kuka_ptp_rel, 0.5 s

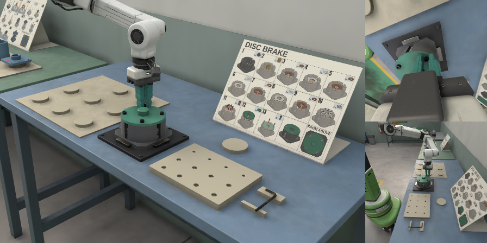R joints -39 77 111 108 -71 -75 -156, 689 -112 96, 0 0 -100, 99 -13 0, 17. Torso joints 566. Base. Camera -156 -1061 641, 66 61 -43, 69 -73 3

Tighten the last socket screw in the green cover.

PTP_REL {A1 0.06, A2 -0.06, A3 -0.12, A4 0.20, A5 0.35, A6 -0.45, A7 -2.01}
GRIP(0.5)
